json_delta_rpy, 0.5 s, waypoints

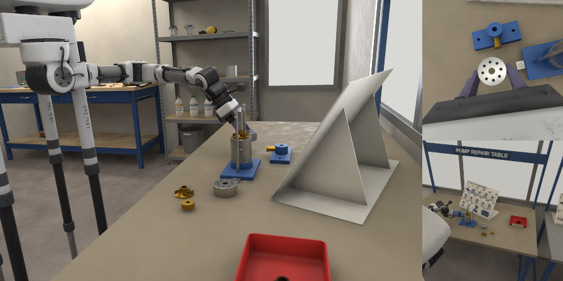R 687 387 66, 54 20 -82, 35 -94 0, 57. Base. Camera 1200 -474 322, -59 76 -26, 80 60 -5

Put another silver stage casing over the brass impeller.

{"arm": {"position": {"x": 14.1, "y": -33.5, "z": 142.6}, "grip": 0.44}, "base": {"forward": -0.1, "left": 0.1, "turn_left": 0.0}}
